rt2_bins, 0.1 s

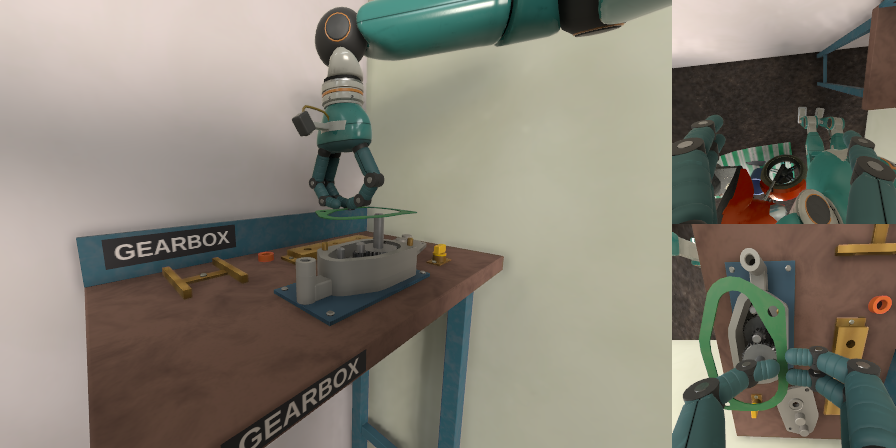R 493 -292 102, -3 -2 -100, 98 19 -4, 5, tips 0 -13 129, 12 9 130, -12 9 131. L 366 328 345, 0 0 -100, 0 -100 0, 126, tips 0 75 145, 12 -74 147, -12 -74 147. Base. Head -34 10. Camera 170 -53 148, 81 -56 -17, -57 -82 0

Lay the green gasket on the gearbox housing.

0 128 127 123 128 127 127 255 128 128 128 128 128 128 128 128 128 128 128 128 128 128 128 0 128 128 128 128 128 128 128 128 128 128 128 128 128 128
